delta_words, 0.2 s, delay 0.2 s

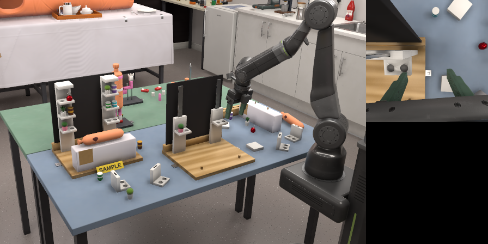R 245 692 1693, -13 98 15, 79 1 62, 74. Base. Camera 1607, 1 40 92, 100 -3 0

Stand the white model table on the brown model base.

R right 64 down 1 away 83 tipnear 3 ccw 2 tipright 3 B500500500
